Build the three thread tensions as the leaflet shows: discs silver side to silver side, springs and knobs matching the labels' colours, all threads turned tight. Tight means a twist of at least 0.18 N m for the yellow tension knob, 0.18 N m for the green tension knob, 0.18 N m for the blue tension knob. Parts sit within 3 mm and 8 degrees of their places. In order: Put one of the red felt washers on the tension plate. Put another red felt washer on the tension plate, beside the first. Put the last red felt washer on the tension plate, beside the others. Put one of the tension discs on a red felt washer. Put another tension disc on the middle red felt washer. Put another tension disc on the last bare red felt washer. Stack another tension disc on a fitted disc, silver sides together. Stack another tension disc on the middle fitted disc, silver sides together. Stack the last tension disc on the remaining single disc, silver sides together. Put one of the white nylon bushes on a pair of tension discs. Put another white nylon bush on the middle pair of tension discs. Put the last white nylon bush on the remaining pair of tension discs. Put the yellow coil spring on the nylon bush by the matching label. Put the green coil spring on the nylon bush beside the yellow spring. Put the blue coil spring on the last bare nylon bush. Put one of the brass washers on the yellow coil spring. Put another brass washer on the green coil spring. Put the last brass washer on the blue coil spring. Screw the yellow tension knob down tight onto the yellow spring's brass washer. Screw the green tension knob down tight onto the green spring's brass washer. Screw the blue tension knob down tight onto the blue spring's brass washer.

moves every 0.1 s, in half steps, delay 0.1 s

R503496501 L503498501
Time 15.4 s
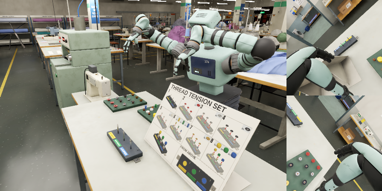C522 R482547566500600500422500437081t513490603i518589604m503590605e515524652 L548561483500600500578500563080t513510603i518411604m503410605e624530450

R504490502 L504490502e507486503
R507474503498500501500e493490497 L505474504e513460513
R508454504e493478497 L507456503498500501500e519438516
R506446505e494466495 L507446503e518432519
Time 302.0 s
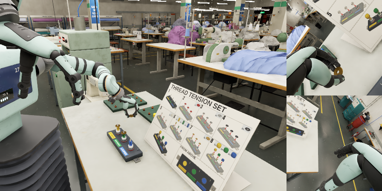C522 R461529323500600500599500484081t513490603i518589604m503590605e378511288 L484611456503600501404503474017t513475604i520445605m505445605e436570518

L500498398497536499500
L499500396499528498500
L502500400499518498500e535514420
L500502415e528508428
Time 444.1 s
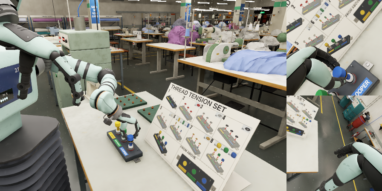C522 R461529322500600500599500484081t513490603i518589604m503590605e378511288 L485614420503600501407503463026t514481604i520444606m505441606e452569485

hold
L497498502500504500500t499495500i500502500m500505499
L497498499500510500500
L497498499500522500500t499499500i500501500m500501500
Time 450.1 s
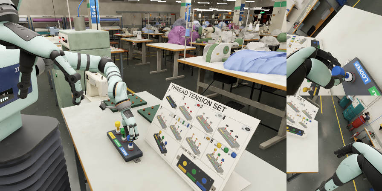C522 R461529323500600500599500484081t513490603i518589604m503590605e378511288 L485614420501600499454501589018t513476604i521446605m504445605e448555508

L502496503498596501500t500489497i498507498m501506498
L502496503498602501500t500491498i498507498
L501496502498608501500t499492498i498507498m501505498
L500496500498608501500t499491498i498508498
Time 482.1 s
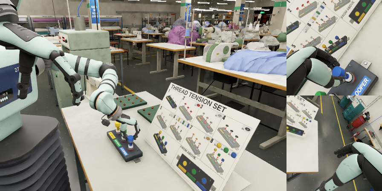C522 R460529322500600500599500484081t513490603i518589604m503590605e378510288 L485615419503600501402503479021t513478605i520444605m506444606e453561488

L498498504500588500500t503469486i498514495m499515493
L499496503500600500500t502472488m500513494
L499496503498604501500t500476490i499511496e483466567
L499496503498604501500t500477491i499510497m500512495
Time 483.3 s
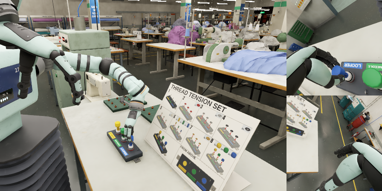C522 R461529323500600500599500484081t513490603i518589604m503590605e378511288 L485615420499600498542502591018t514475604i520444605m505444605e452559496

L497494499500602500500
L499494498500572500500t500477491i498512496m500514494
L499494498500530500500
L497494499t499478492i499511497m500513495
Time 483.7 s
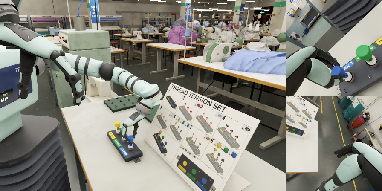C522 R461529323500600500599500484081t513490603i518589604m503590605e378511288 L485615420498600498582503558018t514475604i519445605m505444605e455559481

Lt499480492i499510497m500512495
Lt499482494i499508498m500510496
Lt499492498i499503499m500505499
Lt501500500i499500500m499500500
Lt500501500i500499500m499499500
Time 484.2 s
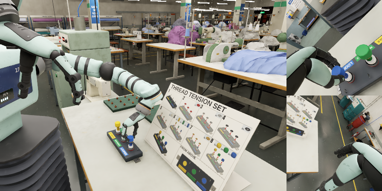C522 R460529323500600500599500484081t513490603i518589604m503590605e378511288 L485615420498600498582503558021t514477605i520444605m505444606e455559481

Lt500501500i500498500m500498500
Lt500501500i500498500m500498500
Lt500502500i500497500m500497500
Lt499502499m500498499
Li500499499
Li500501500
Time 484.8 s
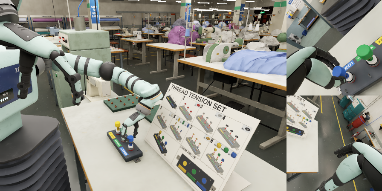C522 R460529323500600500599500484081t513490603i518589604m503590605e378511288 L485615419498600498582503558027t513480604i520441605m505440605e455559481

Lt500501500i500501500
L497496502500498500500i500500501m500500501
L497496502500494500500
L498498504500464500500i500499500
L498498504500426500500t500500501e486500572
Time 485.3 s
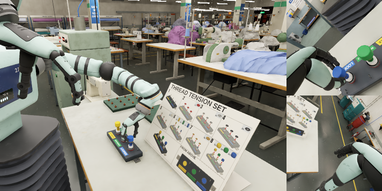C522 R461529322500600500599500484081t513490603i518589604m503590605e378511288 L485615419498600498578503562028t513481604i520441606m505440606e455559484

L498498504500406500500
L498498504499402498500
L498498504499400498500
L499498503499400498500
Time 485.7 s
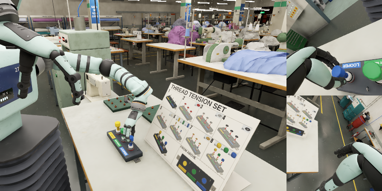C522 R460529323500600500599500484081t513490603i518589604m503590605e378510288 L485615420500600499520501598028t513481605i520441605m505440606e450557502

L497500499499404498500
L494498499497408499500e495482521
L494496499494430499500e492516513
L498494501496466498500
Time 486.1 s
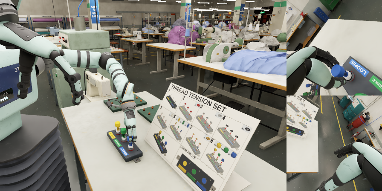C522 R460529323500600500599500484081t513490603i518589604m503590605e378511288 L485616420501600499452501588028t513481605i520440605m505440606e449553508

hold
hold
hold
Lt500494500i500505500m500506500
hold
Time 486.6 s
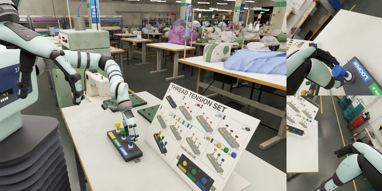C522 R461529323500600500599500484081t513490603i518589604m503590605e378511288 L485615420501600498445503583028t513481605i520440605m505440606e448554508

Lt499494500i500505500m500506500
Lt500493498m500504498
Lt502479492i499510497m500510495
Lt504467484i498516494m499517492
Lt504464481i497518493m499519491
Li497519493m499520491
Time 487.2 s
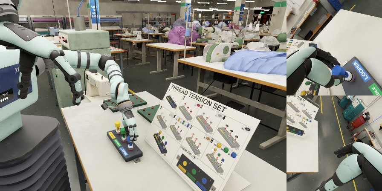C522 R460529323500600500599500484081t513490603i518589604m503590605e378511288 L485616420501600498445503584017t514475604i520445605m505445605e448554508

hold
hold
L498496501500510500500i496518493m497520490
L497496502500530500500
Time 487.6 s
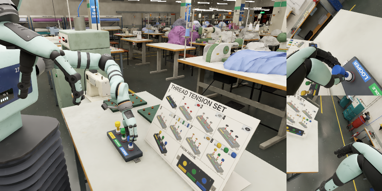C522 R461529323500600500599500484081t513490603i518589604m503590605e378511288 L485615420501600498448503585017t514475604i521445605m508444606e448554508

L497496502500544500500
L498496501500548500500
L498496501500538500500
hold
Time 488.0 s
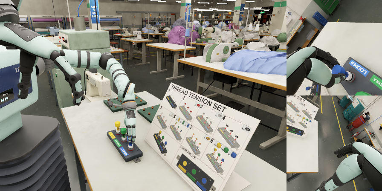C522 R461529323500600500599500484081t513490603i518589604m503590605e378511288 L485616420501600498476503597017t518475604i520444605m506445605e449552507

hold
Lt498465482
hold
L496496501500512500500
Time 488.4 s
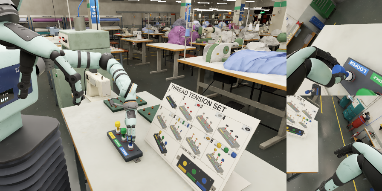C522 R461529323500600500599500484081t513490603i518589604m503590605e378511288 L485616420501600498478503597017t518474604i520444605m506446605e449552507

L496496501500528500500t497465482
L494494502500530500500
hold
L494494502500506500500t494466482m499518491
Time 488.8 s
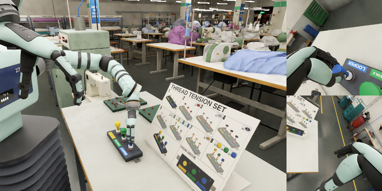C522 R461529323500600500599500484081t513490603i518589604m503590605e378511288 L486615420500600497493503600016t521474604i519444605m506446605e450554505

hold
Lt492466482
L491496501500506500500
L491496501500512500500
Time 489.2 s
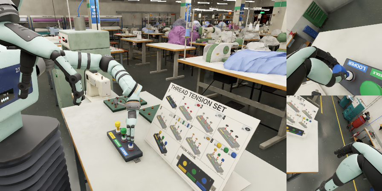C522 R461529323500600500599500484081t513490603i518589604m503590605e378511288 L486615420501600497495503600017t521475604i520444605m507446605e450555505

L491496501501516502500t491465482
L491496501501518502500
L491496501500516500500t490465482m498518491
hold
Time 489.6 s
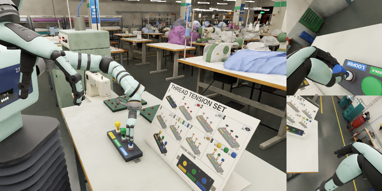C522 R461529323500600500599500484081t513490603i518589604m503590605e378511288 L486615420500600496505504600017t520475604i520444605m507446606e450556504

hold
Lt489465481i498518493
L491496504503510501500
L491496504503516501500
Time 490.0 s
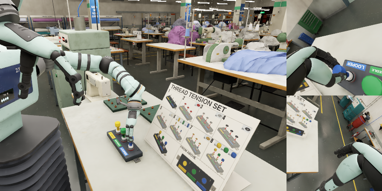C522 R461529323500600500599500484081t513490603i518589604m503590605e378511288 L485615420500600497508503600018t518475604i520445605m508445606e450556504

L492496503501518502500
L492496503501518502500t503464481i498519493
hold
Lt514485493i497518493m496517491
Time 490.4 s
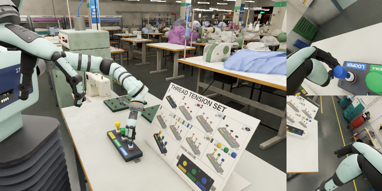C522 R461530322500600501599500484081t513490603i518589604m503590605e378511288 L486615418499600497518503598000t507449592i521450604m509449604e451557501

L493496515500502500500t509493498m495517491
Lm497519491
Li496515494
L502498511502500499500t504496498m500519490
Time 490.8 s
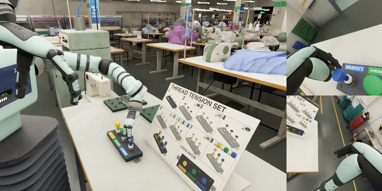C522 R460529322500600500599500484081t513490603i518589604m503590605e378511288 L484615418499600496519504598000t513444592i520453604m503451605e451558501

L502494513t503498499i497514494
L503484515t502510505i500506497m501508495
L503476515t500527511i501495500m500496499
L502474513t500532512i501489501m500491500
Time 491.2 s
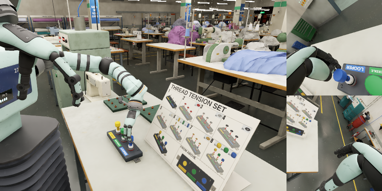C522 R461529322500600500599500484081t513490603i518589604m503590605e379511288 L484613419499600497519503598000t513450595i520449605m505448606e451556502

L501480512t500531509i500490500m500491499
L498490504t500517503m501493499
Li500498500m500497500
Lm500500501
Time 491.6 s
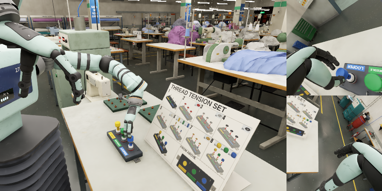C522 R461529323500600500599500484081t513490603i518589604m503590605e378511288 L485611420500600497519503598028t513480604i520440605m505439605e451555503

hold
Lm500501500
hold
L499506503
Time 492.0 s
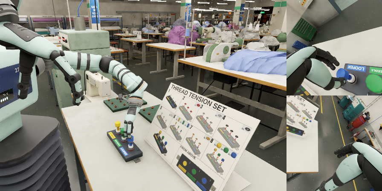C522 R460529323500600500599500484081t513490603i518589604m503590605e378511288 L485611420500600497519503598028t513481604i520440605m505440605e451555502

L500516500
L499516498
L500512500
L498506501
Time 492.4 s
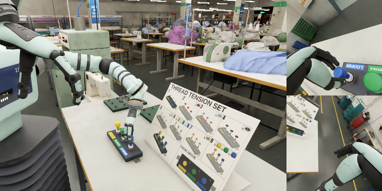C522 R461529323500600500599500484081t513490603i518589604m503590605e378511288 L485615420500600497519503598028t513481604i520440605m505440605e451557501

L497500502
hold
hold
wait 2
L498496501500496500500
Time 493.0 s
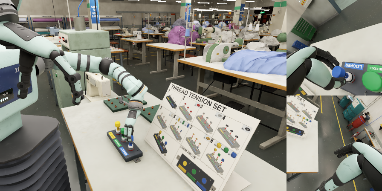C522 R460529323500600500599500484081t513490603i518589604m503590605e378511288 L485615420500600497519503598028t513481604i520440605m505440605e451558502

L498496501500486500500
L499498503502454499500
L498500504502422499500
L495498503500410500500
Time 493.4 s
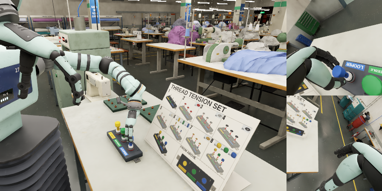C522 R461529323500600500599500484081t513490603i518589604m503590605e378511288 L485615420500600499494501600028t513481604i520440605m505440605e450553506

L494498502498414501500e493494515
L497496499497442499500
L500496500498476497500
hold
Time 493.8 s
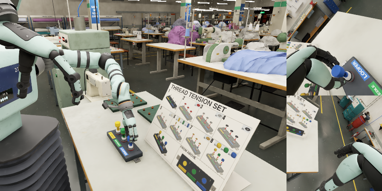C522 R460529323500600500599500484081t513490603i518589604m503590605e378510288 L485615420501600498445502584028t513481604i520440605m505440605e448553508

L498498501500500500500
hold
L498496501t500499500i500501500m500502500
Lt500496500i500505500m500505500
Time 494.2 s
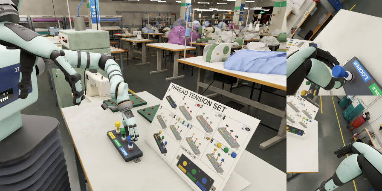C522 R461529323500600500599500484081t513490603i518589604m503590605e378510288 L485615420502600498445502583028t513481604i520440605m505440605e448553508

Lm500505500
Lt500496500i500505500m500505500
Lt500496500i499499500m500500499
Lt500497499i499503499m500502499
Lt501483494i498510497m500509496
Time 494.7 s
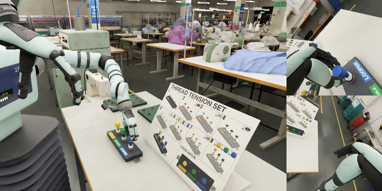C522 R461529323500600500599500484081t513490603i518589604m503590605e378510288 L485615420502600498445502583021t513477604i520443605m505444605e448553508

Lt503471487i498517494m499516493
Lt504466483i497520492m499518491
Lm499517492
Li498520493m500517492
hold
L498496501500502500500
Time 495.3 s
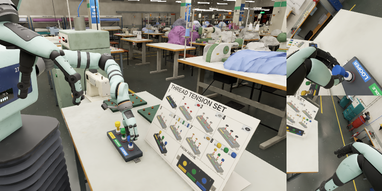C522 R461529323500600500599500484081t513490603i518589604m503590605e378510288 L485615420502600498445503583017t513474604i521444605m505446605e448553508

L496496501500516500500
L496496501500536500500
L496496501500546500500
L494496499500548500500
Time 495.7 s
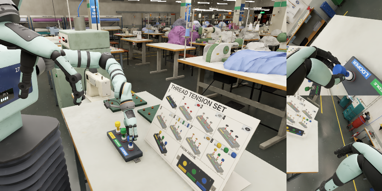C522 R461529323500600500599500484081t513490603i518589604m503590605e378510288 L486615420501600498464503593016t517474604i523444605m505447605e449551508

L493496500500534500500
hold
Lt496468484i494521492m500515493
hold
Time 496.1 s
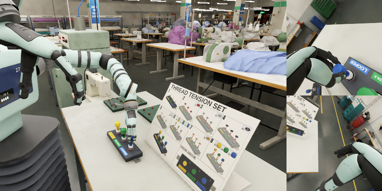C522 R461529323500600500599500484081t513490603i518589604m503590605e378510288 L486615420501600497477503597015t520474603i522444606m504448604e449552507

L492496498501504502500
L492496498501510502500t495469484i496522491
L490496500500518500500
L490496500500524500500
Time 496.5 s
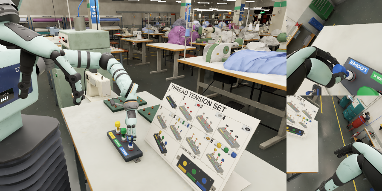C522 R461529323500600500599500484081t513490603i518589604m503590605e378510288 L486615420502600497484503599016t519474603i519442606m503448605e449552506

L490496500499524503500t493469484i498523491m501514493
L488496501499518503500
L487496499501508502500
Lt491469484i499524491
